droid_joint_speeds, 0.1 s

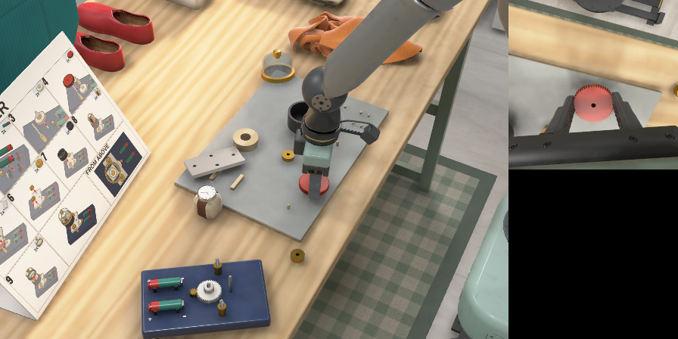R joints 0 27 10 122 -8 32 -3, 456 64 47, 0 1 -100, -31 95 1, 52. Torso joints 514. Base. Camera 121 909 1027, 33 -60 -73, -87 -49 0

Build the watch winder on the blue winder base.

[-0.14, -0.26, 0.13, -0.18, 0.07, 0.45, 0.02, 0.62, -0.001, 0.000, 0.000, 0.00]
